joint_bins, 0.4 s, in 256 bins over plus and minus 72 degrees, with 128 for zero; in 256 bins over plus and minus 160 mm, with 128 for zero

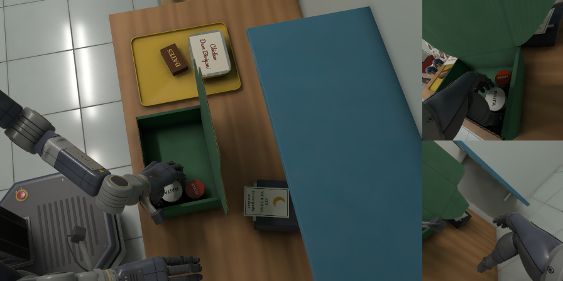R joints 48 24 -18 124 29 -86 -10, 479 -334 257, 42 -2 -91, 91 -4 42, 96, tips 15 -12 123, 21 106 124, 4 106 125, -13 107 122, -28 104 102. L joints -44 40 -8 59 -31 -90 86, 508 -109 40, 7 -10 -99, -81 -59 0, 68, tips 15 -5 124, 21 -89 126, 4 -89 126, -12 -89 122, -28 -91 109. Torso joints 600. Base. Camera 543 -450 1258, 8 35 -93, 97 -25 -1

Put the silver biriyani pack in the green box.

128 128 128 128 128 128 128 255 128 128 128 128 128 128 128 128 128 128 128 128 128 128 128 132 131 128 146 128 113 112 210 128 135 128 128 121 128 128 122 128 128 121 128 128 123 126 128 128 128 128
